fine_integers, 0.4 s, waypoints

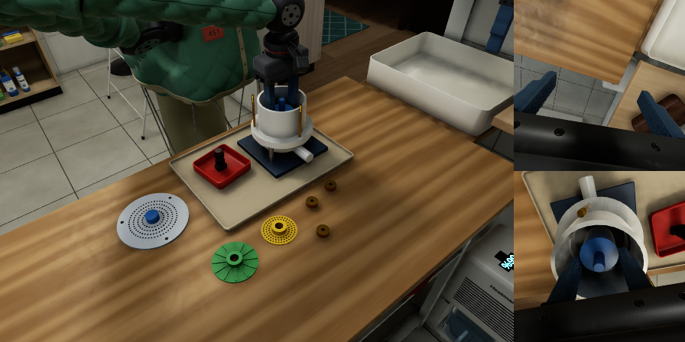R 560 -158 135, 0 1 -100, -9 -100 -1, 50. L 885 55 321, 0 0 -100, 0 100 0, 110. Camera 1071 -658 604, -56 46 -69, 67 75 -5
55987,-15815,13458,-31300,1485,51,5050,88550,5517,32118,2,-31404,-43,11000

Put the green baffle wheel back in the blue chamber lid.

56332,-16342,18923,-31282,1484,47,5050,88531,5523,32132,-2,-31401,-51,11000
